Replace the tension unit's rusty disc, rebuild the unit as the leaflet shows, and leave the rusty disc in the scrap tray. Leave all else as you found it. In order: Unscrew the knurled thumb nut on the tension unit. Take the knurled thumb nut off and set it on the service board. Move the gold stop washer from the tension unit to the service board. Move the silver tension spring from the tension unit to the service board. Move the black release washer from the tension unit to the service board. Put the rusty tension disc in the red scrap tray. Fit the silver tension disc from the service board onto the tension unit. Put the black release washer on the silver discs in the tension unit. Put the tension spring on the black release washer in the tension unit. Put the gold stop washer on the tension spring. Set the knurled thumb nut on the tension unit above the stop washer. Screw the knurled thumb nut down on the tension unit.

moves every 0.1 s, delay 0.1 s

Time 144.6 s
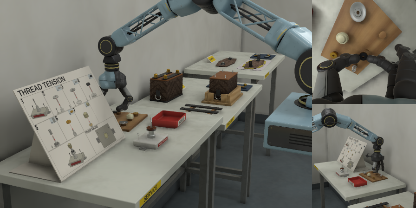C515 R455633707501600499404500472018t500477658i530595676m500518660r470595677e547512662

R499507499
R500505500
hold
hold
hold
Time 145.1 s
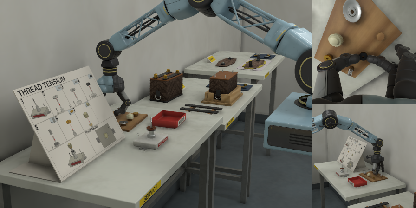C515 R454637706500600500404500472018t500477658i530595676m500518660r470595677e546514662

Rt500504498m500494497
Rt500500501m500499500
Rt500499500m500501500
hold
Rt500498500m500502500
Rt500497500i500509496m500505500r500509496
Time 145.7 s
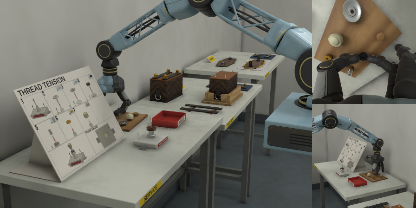C515 R454637706500600500404500472019t500476658i530595676m500519660r470595677e546514662

Rt500494500i500519490m500507500r500517491
Rt500492500i500520488m500510500r500518489
Rt500493500i500516490m500509500r500514491
Ri500512491r500512491
Ri500509492r500511491
